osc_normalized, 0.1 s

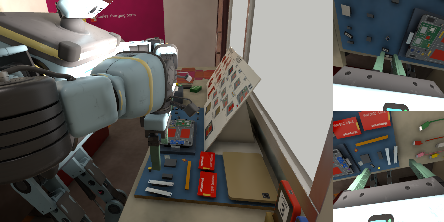R 389 -186 133, -1 0 -100, -1 -100 0, 110. L 354 249 77, 0 0 -100, -1 -100 0, 24. Base. Camera 491 -656 460, -16 90 -40, 99 15 -4

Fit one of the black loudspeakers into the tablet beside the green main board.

[0.000, 0.000, 0.000, 0.000, 0.000, 0.000, -1.00, 0.005, -0.132, -0.018, 0.000, 0.000, 0.000, 0.75, 0.000, 0.000, 0.000]
